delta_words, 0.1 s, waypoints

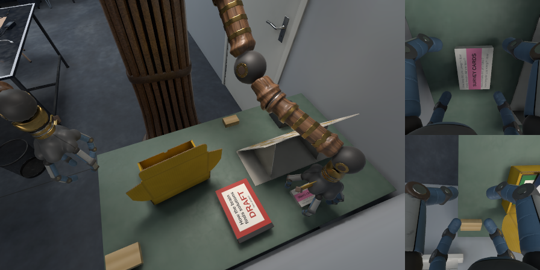R -443 628 324, 12 99 -10, 94 -15 -31, 76, tips 0 -48 179, 47 0 179, 0 47 178, -47 0 179. L 415 803 278, 0 100 0, -91 0 42, 141, tips 0 80 179, 80 0 179, 0 -80 179, -80 0 179. Base. Camera 849, -2 81 58, 100 2 0

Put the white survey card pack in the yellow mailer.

R right 0 open 1t500500500i500500499m500500500r500500500 L right 2 down 6 away 2 tipnear 1 close 2t500497500i498500500m500502500r502500500 B500500500
